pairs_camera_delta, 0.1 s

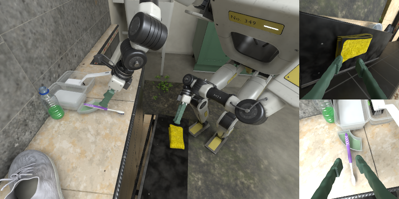R -180 -1 630, -52 56 64, 14 -69 71, 36. L 164 127 917, -32 94 8, -1 8 -100, 36. Camera 1200, 3 -72 -70

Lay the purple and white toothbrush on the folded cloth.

R: position x=+0 y=+0 z=+0 | L: position x=+11 y=-20 z=-24 rotation rx=+3.6 ry=+0.2 rz=-0.1
